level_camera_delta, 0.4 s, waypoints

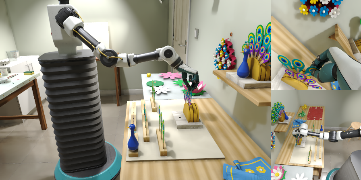R 279 362 965, 10 98 -19, 99 -10 1, 0, tips 15 41 124, 24 52 125, 6 52 125, -10 42 56, -22 42 51. Base. Camera 1332, -1 35 94, 100 4 0

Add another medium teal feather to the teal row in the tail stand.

R499502499500500500504t500495500i500504500m500505500r500500500l500500500 B500500500
